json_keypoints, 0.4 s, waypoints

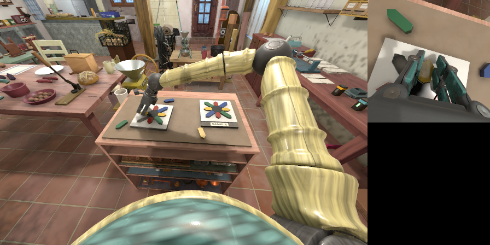R 759 153 64, 15 51 -85, 96 -28 0, 28. Head -9 45. Camera 130 -13 553, 70 -11 -71, -15 -99 0
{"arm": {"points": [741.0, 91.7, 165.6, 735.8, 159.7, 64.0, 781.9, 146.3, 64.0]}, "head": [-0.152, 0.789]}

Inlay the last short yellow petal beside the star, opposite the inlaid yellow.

{"arm": {"points": [741.1, 92.3, 165.5, 749.5, 156.2, 63.8, 768.8, 150.5, 63.8]}}
